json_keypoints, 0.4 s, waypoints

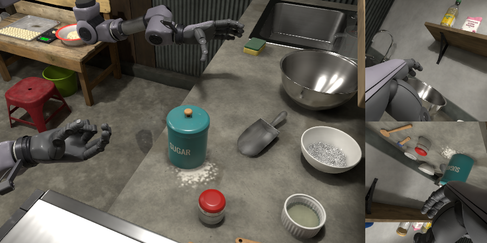R 476 -334 247, 62 25 75, 54 56 -63, 37, tips 15 21 124, 23 73 126, 5 73 125, -11 40 66, -27 38 60. L 591 166 203, 88 -38 -28, -46 -82 -34, 96, tips 15 33 110, 28 -126 110, 5 -127 111, -18 -126 108, -44 -120 88. Base. Camera 801 -659 650, -29 69 -67, 92 39 0
{"right": {"points": [401.2, -363.8, 157.8, 460.2, -350.3, 265.2, 490.8, -318.4, 229.4], "thumb": [15.1, 21.0, 124.2], "index": [22.8, 72.5, 125.6], "middle": [5.0, 73.1, 125.0], "ring": [-11.3, 40.1, 66.5], "little": [-27.0, 37.5, 60.0]}, "left": {"points": [485.6, 211.8, 236.4, 564.5, 118.5, 183.2, 618.2, 213.5, 222.5], "thumb": [15.0, 32.6, 110.0], "index": [28.3, -126.0, 110.3], "middle": [5.0, -126.9, 111.3], "ring": [-18.2, -126.4, 107.7], "little": [-43.9, -120.4, 87.6]}, "base": [0.0, 0.0, 0.000]}

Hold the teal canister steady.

{"right": {"points": [389.9, -341.2, 173.6, 471.4, -380.1, 257.6, 499.1, -338.0, 230.9], "thumb": [15.2, 21.1, 124.4], "index": [22.5, 72.7, 125.6], "middle": [5.0, 73.3, 125.3], "ring": [-11.3, 40.8, 66.0], "little": [-27.0, 37.5, 60.2]}, "left": {"points": [469.7, 208.9, 211.8, 543.1, 105.9, 169.7, 602.2, 194.8, 215.0], "thumb": [15.0, 32.9, 109.3], "index": [28.3, -125.4, 110.0], "middle": [5.0, -126.9, 111.4], "ring": [-18.7, -127.1, 108.0], "little": [-43.8, -120.4, 87.6]}}
